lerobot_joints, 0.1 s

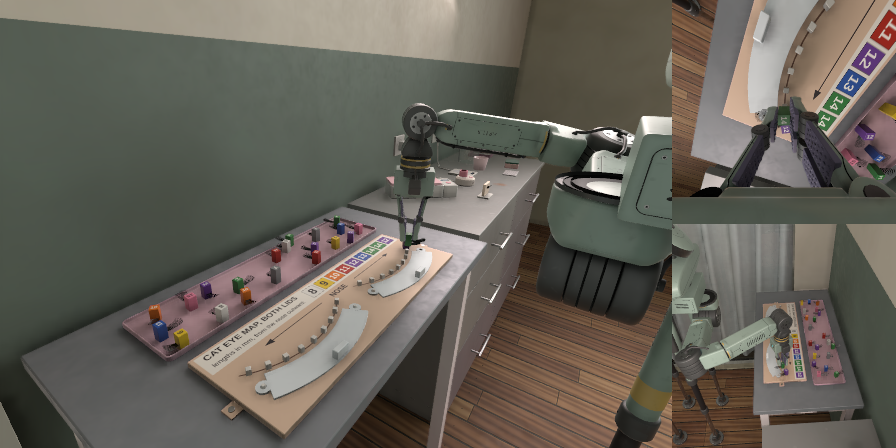R joints 92 101 -75 120 -73 98 -86, 572 -199 59, -1 0 -100, 89 45 0, 14. Torso joints 556. Base. Camera 243 509 391, 56 -74 -38, -79 -61 1
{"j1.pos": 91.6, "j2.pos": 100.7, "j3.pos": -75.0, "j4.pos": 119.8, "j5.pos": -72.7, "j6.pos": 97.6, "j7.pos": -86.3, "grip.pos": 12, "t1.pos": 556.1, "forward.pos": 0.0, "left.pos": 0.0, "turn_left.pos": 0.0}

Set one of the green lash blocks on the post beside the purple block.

{"j1.pos": 91.5, "j2.pos": 100.5, "j3.pos": -75.4, "j4.pos": 119.9, "j5.pos": -73.2, "j6.pos": 97.3, "j7.pos": -86.1, "grip.pos": 7, "t1.pos": 556.1, "forward.pos": -0.1, "left.pos": 0.0, "turn_left.pos": 0.0}
